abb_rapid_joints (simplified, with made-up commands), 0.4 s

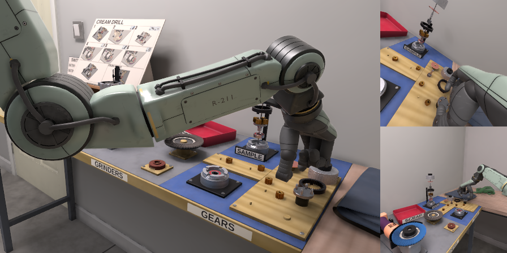R joints 47 18 91 19 -77 -31, 540 -374 59, -1 0 -100, 97 -26 -1, 27, tips 21 24 129, 22 88 131, 8 53 89, -13 48 79. Torso joints 746. Base. Camera -44 -458 324, 83 48 -30, 51 -86 5
MoveAbsJ [46.9,17.7,91.2,18.9,-77.4,-30.9], v10, fine, tool0;
g_MoveTo 27.0;
Set_thumb [21.4,24.5,129.1];
Set_index [21.9,88.2,130.9];
Set_middle [8.1,52.9,88.9];
Set_ring [-13.4,48.4,79.4];
Set_torso [745.5];
Set_base [0.0,0.0,0.0];

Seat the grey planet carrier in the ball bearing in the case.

MoveAbsJ [50.5,23.1,82.9,25.3,-78.7,-43.1], v100, fine, tool0;
g_MoveTo 27.5;
Set_thumb [21.4,23.5,129.1];
Set_index [21.9,88.6,130.2];
Set_middle [8.1,53.1,89.4];
Set_ring [-13.4,48.4,79.7];
